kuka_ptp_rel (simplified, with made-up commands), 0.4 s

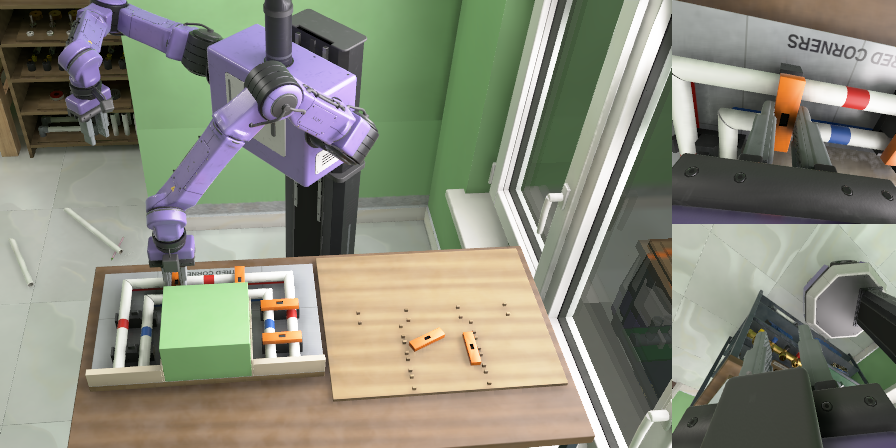R joints 116 78 81 127 61 124 -89, 384 -289 203, 0 -1 -100, -99 -11 0, 31. L joints 140 -5 18 102 -1 -45 87, 488 115 69, 0 0 -100, -74 67 0, 21. Torso joints 700. Base. Camera 1131 1102 1349, -56 -46 -69, -67 74 4

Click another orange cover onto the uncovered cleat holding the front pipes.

R: PTP_REL {A1 -0.22, A2 -0.51, A3 -0.13, A4 -0.68, A5 0.04, A6 -0.20, A7 -0.10}
L: PTP_REL {A1 -2.21, A2 -0.63, A3 -0.50, A4 -1.12, A5 -0.31, A6 1.22, A7 -0.47}
L: GRIP(0.0)
